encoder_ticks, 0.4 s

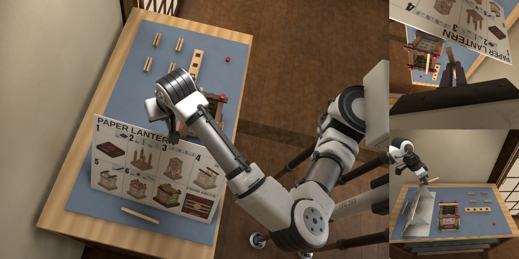R joints -70 105 74 105 -114 -87 19, 714 73 1122, 14 -21 -97, 84 54 0, 9. Torso joints 674. Base. Camera 622 453 1852, 1 -44 -90, -97 -21 10
1248,3245,2889,3241,754,1058,2260,9,674,0,0,2048

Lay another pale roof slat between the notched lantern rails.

1255,3219,2860,3405,730,1077,2278,0,674,0,0,2048
